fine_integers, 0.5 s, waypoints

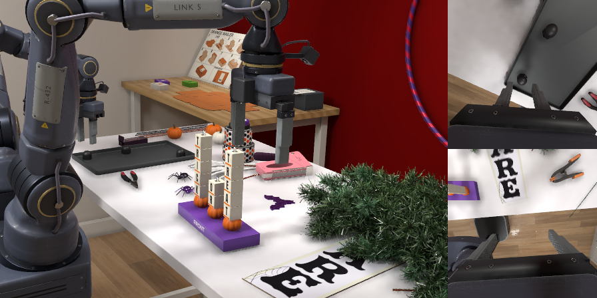R 321 -500 303, 0 0 -100, 0 -100 0, 110. L 399 495 68, 0 0 -100, 40 -91 0, 40. Base. Camera -251 -1272 571, 53 80 -27, 84 -54 3
32114,-49963,30302,31411,-1,-33,11000,39944,49460,6841,30715,6475,6,4024,0,0,0

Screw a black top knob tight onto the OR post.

32111,-49955,30306,31405,-1,-29,11000,39791,49416,2403,30670,6684,-8,4024,2,-8,-1
